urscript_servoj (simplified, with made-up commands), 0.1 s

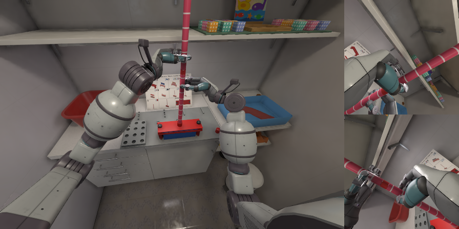R joints 24 13 10 123 67 -63 60, 636 -143 1274, 18 98 1, 98 -18 -1, 18, tips 22 38 153, 31 77 155, 6 78 154. L joints 55 20 -38 123 21 -55 119, 649 -135 1405, 24 -97 -1, -97 -24 1, 33, tips 22 -28 154, 30 -82 154, 6 -81 154. Torso joints 564. Base. Head -8 42. Camera 118 -12 1551, 73 -10 -67, -14 -99 0
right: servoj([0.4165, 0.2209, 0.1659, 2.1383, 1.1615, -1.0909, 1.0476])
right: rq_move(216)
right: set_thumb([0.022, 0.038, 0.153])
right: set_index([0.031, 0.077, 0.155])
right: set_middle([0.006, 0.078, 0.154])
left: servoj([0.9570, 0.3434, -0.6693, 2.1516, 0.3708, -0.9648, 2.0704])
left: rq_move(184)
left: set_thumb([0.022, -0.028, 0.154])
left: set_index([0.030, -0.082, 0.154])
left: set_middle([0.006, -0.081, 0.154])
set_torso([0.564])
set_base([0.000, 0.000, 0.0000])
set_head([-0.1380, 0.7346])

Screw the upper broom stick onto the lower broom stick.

right: servoj([0.4155, 0.2226, 0.1654, 2.1373, 1.1681, -1.0938, 1.0417])
right: rq_move(247)
right: set_thumb([0.022, 0.071, 0.140])
right: set_index([0.029, 0.054, 0.146])
right: set_middle([0.007, 0.068, 0.151])
left: servoj([0.9461, 0.3726, -0.6510, 2.1780, 0.3903, -0.9660, 2.0709])
left: rq_move(212)
left: set_thumb([0.022, -0.033, 0.153])
left: set_index([0.030, -0.083, 0.154])
left: set_middle([0.006, -0.083, 0.154])
set_base([0.000, 0.000, 0.0003])
